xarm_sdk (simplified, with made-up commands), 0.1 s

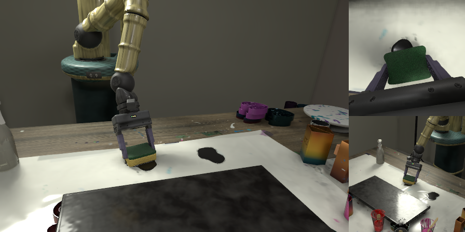R 577 231 25, 51 23 -83, 42 -91 1, 79. Camera 1209 248 402, -92 13 -38, 12 99 4
arm.set_servo_cartesian([577.1, 230.5, 25.5, 179.6, -33.8, 25.0])
arm.set_gripper_position(612)

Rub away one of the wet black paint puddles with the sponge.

arm.set_servo_cartesian([597.2, 238.8, 36.1, 179.7, -33.8, 24.9])
arm.set_gripper_position(608)
